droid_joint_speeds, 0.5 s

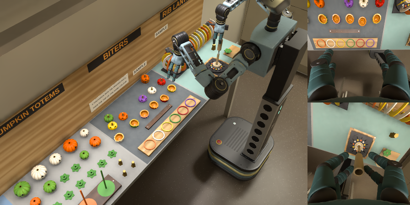R joints 105 27 -98 113 103 -84 153, 378 -35 244, -1 0 -100, 36 -93 -1, 44, tips 19 -30 131, 19 30 131, -19 19 130, -19 -18 130. L joints -63 83 90 112 98 -116 107, 338 458 339, 0 0 -100, 0 -100 0, 112, tips 19 66 131, 19 -66 131, -19 -66 131, -19 66 131. Torso joints 739. Base. Camera -385 1499 1514, 44 -50 -75, -76 -64 -2

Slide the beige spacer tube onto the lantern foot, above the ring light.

[-0.04, -0.01, -0.03, 0.00, -0.05, 0.04, 0.01, 0.61, 0.000, 0.000, 0.000, 0.000, 0.000, 0.000, 0.000, 0.000, 0.000, 0.000, 0.000, 0.000, 0.00, 0.00, 0.00, 0.00, 0.00, 0.00, 0.00, 0.00, 0.000, 0.000, 0.000, 0.000, 0.000, 0.000, 0.000, 0.000, 0.000, 0.000, 0.000, 0.000, 0.000, 0.000, 0.000, 0.000]
